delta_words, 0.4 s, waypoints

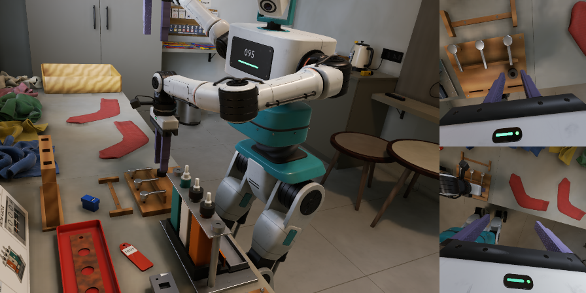R -197 167 1264, 0 100 0, -54 0 84, 128. L -129 523 1030, -1 100 0, -43 -1 90, 44. Base. Camera 1362, 4 40 92, 99 -10 0

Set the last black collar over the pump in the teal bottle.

R right 0 L right 3 down 27 away 1 tipaway 0 B500500500
